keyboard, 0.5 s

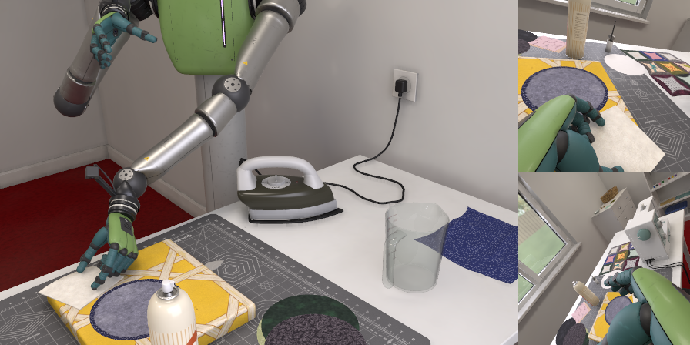R -285 210 1159, 71 35 -61, -67 7 -74, 96, tips 15 -12 123, 21 106 124, 4 106 125, -13 107 122, -28 104 102. L -365 613 893, -59 66 -47, -62 0 79, 39, tips 15 -9 124, 15 -84 125, 6 -43 74, -10 -40 66, -21 -39 59. Camera 661, -2 41 91, 100 4 0

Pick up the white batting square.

L> f1 x6 thumb 0 -5 0 index 0 5 0
